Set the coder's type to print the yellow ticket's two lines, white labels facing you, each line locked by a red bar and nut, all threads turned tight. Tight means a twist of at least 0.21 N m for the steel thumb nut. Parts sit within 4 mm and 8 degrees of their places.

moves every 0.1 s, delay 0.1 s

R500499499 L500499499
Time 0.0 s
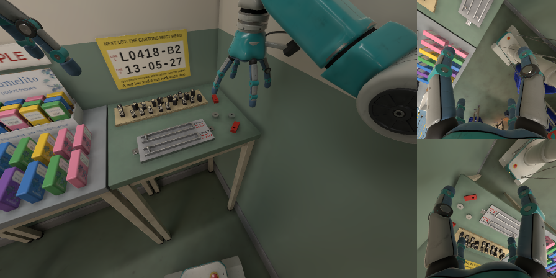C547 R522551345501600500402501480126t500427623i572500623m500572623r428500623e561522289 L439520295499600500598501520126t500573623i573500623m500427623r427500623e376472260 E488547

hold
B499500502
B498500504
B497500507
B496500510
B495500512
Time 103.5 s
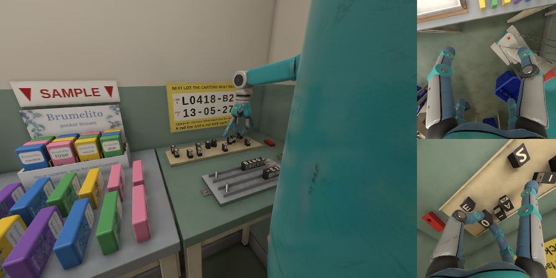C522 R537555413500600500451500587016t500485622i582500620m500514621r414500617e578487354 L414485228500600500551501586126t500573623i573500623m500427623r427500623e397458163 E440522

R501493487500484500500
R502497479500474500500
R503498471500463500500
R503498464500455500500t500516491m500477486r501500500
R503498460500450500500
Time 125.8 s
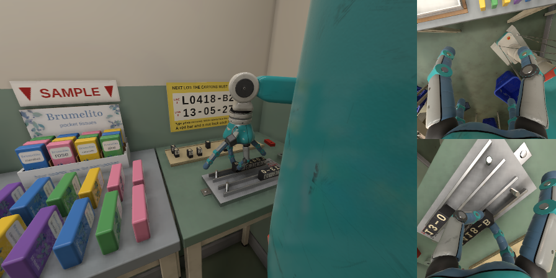C522 R522566353500600500460500592018t500484623i597500607m500516623r402500607e593513340 L413490229500600500551501586126t500573623i573500623m500427623r427500623e396463164 E440522

hold
R501500500
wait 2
Rt500503499m500496499
Rt500501500m500499500
Rt500499500m500501500
Rt500498500m500502500
Rt500496500m500503500
Rm500503500
Ri500500501
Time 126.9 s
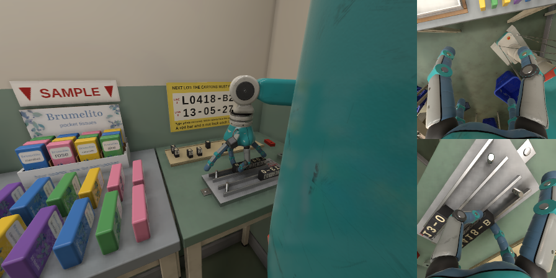C522 R522567354500600500460500592024t500481623i597500607m500519623r402500607e594513340 L413490229500600500551501586126t500573623i573500623m500427623r427500623e396463164 E440522

Rt500499500m500502500r501500501
R500497500t500499500
R500492500i498500501
R500487500i499500501r501500501
R497488503
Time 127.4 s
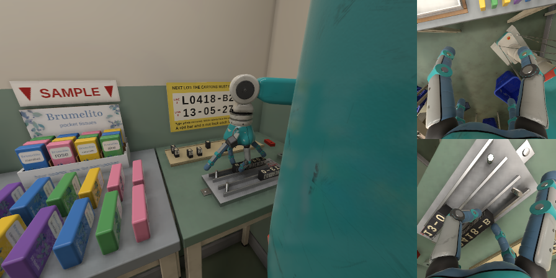C522 R522565354500600500460500592028t500479623i596500608m500521623r403500607e594512341 L413490229500600500551501586126t500573623i573500623m500427623r427500623e396463164 E440522

R493491508
R485495515
R477498522
R471499530
R466499535
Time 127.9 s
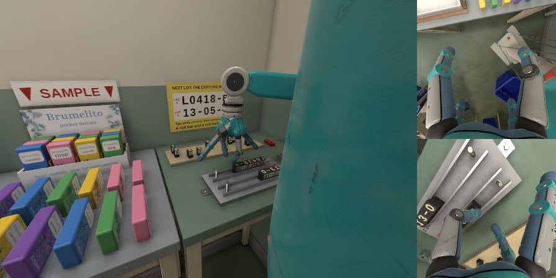C522 R514562362500600500460500592028t500479623i597500608m500521623r403500608e583513348 L413490229499600500551501586126t500573623i573500623m500427623r427500623e396463164 E440522

R464499536
R465498535500501500500
R469498531
R474499526
R483499518
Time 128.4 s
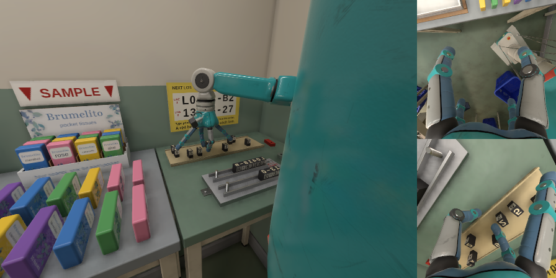C522 R496562380501600500461500592028t500479623i597500608m500521623r403500608e561515355 L413490229499600500551501586126t500573623i573500623m500427623r427500623e396463164 E440522

R490498511
hold
hold
hold
hold
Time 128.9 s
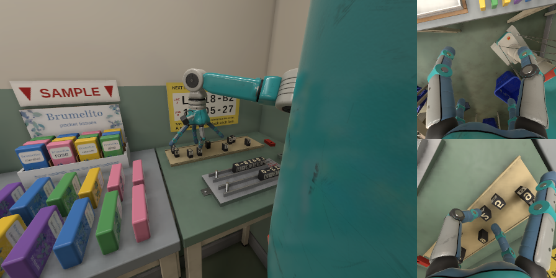C522 R492562385501600500461500592028t500479623i597500608m500521623r403500608e558515355 L413490229500600500551501586126t500573623i573500623m500427623r427500623e396463164 E440522

R500499500
hold
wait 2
R502501501500502500500
R504504502500503500500
R503508501
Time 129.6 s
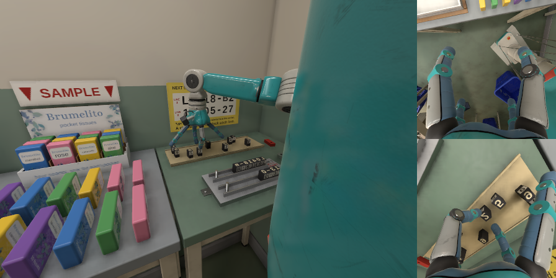C522 R493563385501600500463500593028t500479623i597500608m500521623r403500608e558515355 L413490229500600500551501586126t500573623i573500623m500427623r427500623e396463164 E440522

R501510500500501501500
R501508499
R501505499
R501502500
R501500500
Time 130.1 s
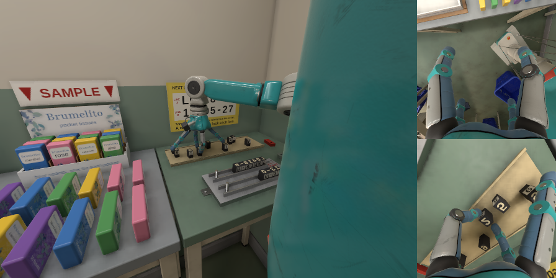C522 R493567385500600500464500593028t500479623i597500608m500521623r403500608e558517354 L413490229500600500551501586126t500573623i573500623m500427623r427500623e396463164 E440522

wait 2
Rt500504500m500496500
Rt500504499i499500501m500494498r501500501
Rt500513494i497500502m500481491r504500504
Rt500503499i499500500m500496498r500500501
Rt500511495i498500502m500486493r503500502
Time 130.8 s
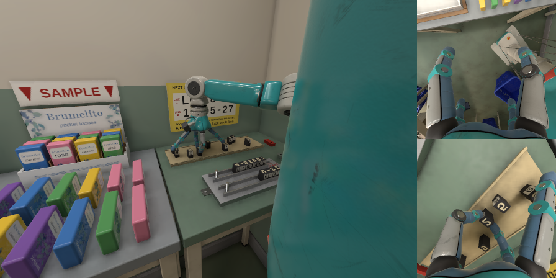C522 R493567385500600500464500593018t500484622i595500610m500515621r405500610e558517354 L413490229500600500551501586126t500573623i573500623m500427623r427500623e396463164 E440522

Rt500518489i496500503m500475484r503500503
R500498500t500521487i495500504m500471480r506500504
R500492500i495500504m500473481r505500504
R500485499t500519488i495500504m500474482r505500504
R501480499t500519489i494500504m500475484r506500504
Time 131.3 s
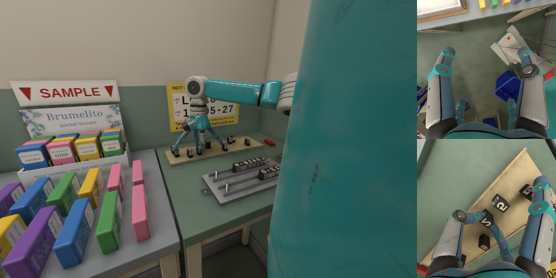C522 R493565385500600500464500593016t500485622i590500613m500514621r411500615e558516355 L413490229500600500551501586126t500573623i573500623m500427623r427500623e396463164 E440522

R502479499t500518489i494500504r504500502
R505484495i494500504r502500501
R509491488t500517490i494500503m500476484r503500502
R518496477500499499500i494500503m500476485r505500503
R526497466500498500500
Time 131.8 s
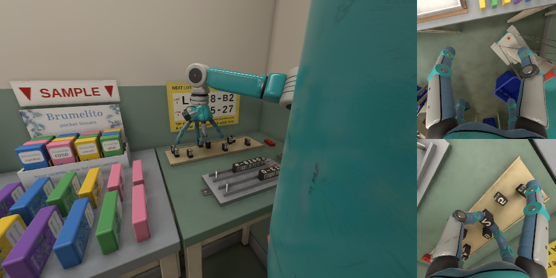C522 R496558382500600500464499593016t500485622i581500619m500514621r417500618e564513355 L413490229500600500551501586126t500573623i573500623m500427623r427500623e396463164 E440522

R534498456500498500500i495500502m500477485r502500501
R539499450500498500500
R536499453499498500500t500516491m500477486r501500500e541498481
R530499461499498500500
R521499473r502500501
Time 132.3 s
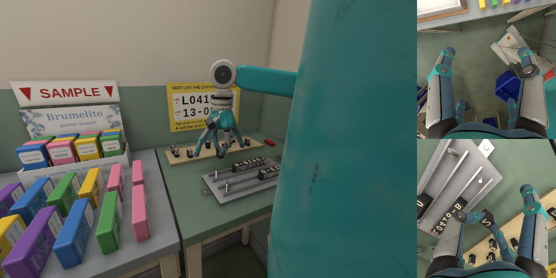C522 R513558358500600500460499592016t500485622i575500621m500514621r421500620e586511346 L413490229500600500551501586126t500573623i573500623m500427623r427500623e396463164 E440522

R512499484r503500501
R505499493
hold
hold
Ri507500497m500478487r494500497
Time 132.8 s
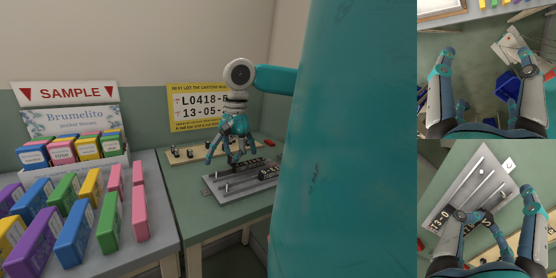C522 R518558352500600500459500591016t500485622i575500622m500514621r424500622e590511344 L413491229500600500551501586126t500573623i573500623m500427623r427500623e396463164 E440522

R501499499i516500491r484500491
Ri516500490r484500490
Ri513500490m500478486r487500490
R500499500i511500491r491500492
Rr493500493
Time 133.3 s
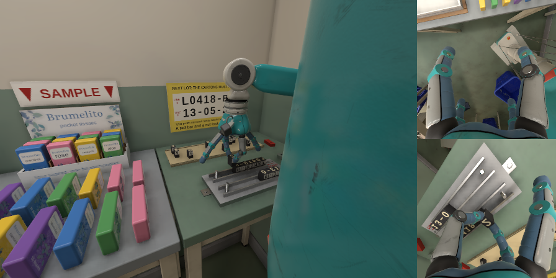C522 R519553350500600500459500591016t500485622i594500610m500515621r407500610e591506342 L414485228500600500551501586126t500573623i573500623m500427623r427500623e397458163 E440522

Rr495500496
hold
hold
R501501500
R501504500
R500508500
